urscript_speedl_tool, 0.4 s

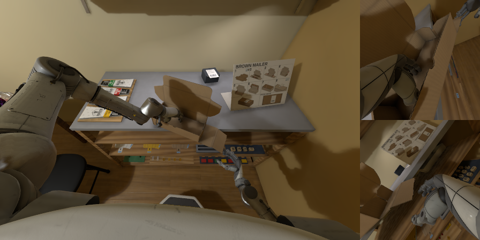R 247 721 280, -75 14 65, 67 15 73, 65, tips 12 10 134, 25 91 135, 6 91 135, -11 92 131. L -44 654 477, -3 99 11, -90 2 -43, 79, tips 11 -3 134, 26 -99 135, 6 -98 135, -12 -99 131. Base. Head 5 53. Camera 1492, 0 80 61, 100 0 0

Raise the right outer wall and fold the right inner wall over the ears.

speedl(in_tool([0.046, -0.045, 0.080, -0.11, 0.01, -0.06]), a=5) # right
rq_move(96) # right
set_thumb([0.000, 0.000, 0.000]) # right
set_index([0.000, 0.000, 0.000]) # right
set_middle([0.000, 0.000, 0.000]) # right
set_ring([0.000, 0.000, 0.000]) # right
speedl(in_tool([0.000, 0.001, 0.000, 0.00, 0.00, 0.00]), a=5) # left
rq_move(64) # left
set_thumb([0.000, 0.000, 0.000]) # left
set_index([0.000, 0.000, 0.000]) # left
set_middle([0.000, 0.000, 0.000]) # left
set_ring([0.000, 0.000, 0.000]) # left
set_base([0.000, 0.000, 0.000])
set_head([0.00, 0.00])
